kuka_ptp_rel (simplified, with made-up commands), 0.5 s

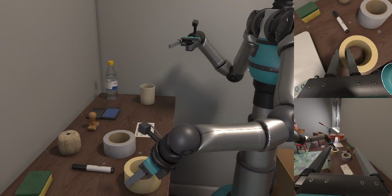R joints 5 24 17 130 -81 75 -39, 355 -93 329, 37 92 -7, 93 -37 1, 80. L joints 10 41 10 73 -114 65 -49, 470 413 33, 58 -27 -77, -43 -91 -1, 21. Torso joints 282. Camera 355 935 477, 13 -93 -35, -99 -14 0

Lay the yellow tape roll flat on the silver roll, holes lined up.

R: PTP_REL {A1 0.06, A2 0.02, A3 -0.01, A4 -0.10, A5 0.02, A6 0.01, A7 -0.02}
L: PTP_REL {A1 4.85, A2 1.00, A3 -2.54, A4 11.18, A5 -5.31, A6 6.81, A7 15.29}
L: GRIP(0.3)
